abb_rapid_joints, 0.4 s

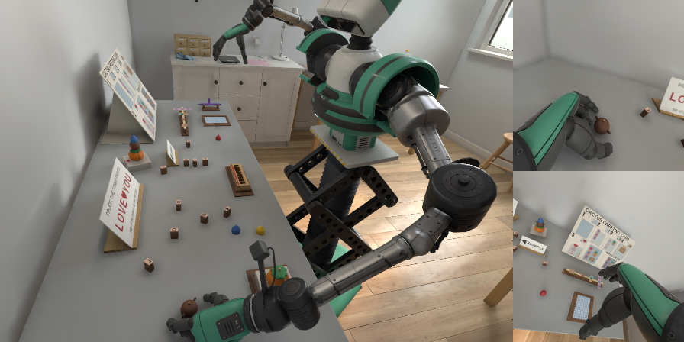R joints 79 118 -45 138 -88 73 -138, 343 -383 306, 1 0 -100, 97 -26 1, 96, tips 15 -12 123, 21 106 124, 4 106 125, -13 107 122, -28 104 102. L joints 35 74 -52 74 153 -20 -19, 568 449 19, 35 -68 -64, -89 -46 -1, 43, tips 14 -7 124, 15 -86 125, 6 -43 74, -10 -40 66, -21 -39 59. Torso joints 244. Base. Camera 583 775 550, -28 -80 -54, -96 26 10
T_ROB_R: MoveAbsJ [78.8,118.1,-45.1,138.3,-87.5,73.4,-137.5], vmax, fine, tool0;
T_ROB_R: g_MoveTo 96.0;
T_ROB_R: Set_thumb [14.9,-12.0,123.1];
T_ROB_R: Set_index [21.1,105.7,124.2];
T_ROB_R: Set_middle [4.0,106.3,125.3];
T_ROB_R: Set_ring [-12.5,106.7,121.6];
T_ROB_R: Set_little [-28.2,104.4,102.2];
T_ROB_L: MoveAbsJ [35.4,73.8,-52.4,73.7,153.1,-19.7,-18.9], vmax, fine, tool0;
T_ROB_L: g_MoveTo 42.6;
T_ROB_L: Set_thumb [14.4,-7.1,124.4];
T_ROB_L: Set_index [14.7,-85.9,125.2];
T_ROB_L: Set_middle [6.3,-43.5,74.0];
T_ROB_L: Set_ring [-9.7,-40.5,65.6];
T_ROB_L: Set_little [-21.0,-39.4,59.4];
Set_torso [243.9];
Set_base [0.0,0.0,0.0];

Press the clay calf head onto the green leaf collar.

T_ROB_R: MoveAbsJ [78.9,118.1,-45.0,138.3,-87.4,73.5,-137.6], vmax, fine, tool0;
T_ROB_L: MoveAbsJ [33.5,74.8,-49.1,75.5,148.7,-19.9,-14.3], vmax, fine, tool0;
T_ROB_L: g_MoveTo 42.8;
T_ROB_L: Set_thumb [14.4,-7.2,124.4];
T_ROB_L: Set_index [14.7,-86.1,125.2];
T_ROB_L: Set_middle [6.3,-43.5,74.1];
T_ROB_L: Set_ring [-9.8,-40.5,65.8];
T_ROB_L: Set_little [-21.5,-39.5,58.9];
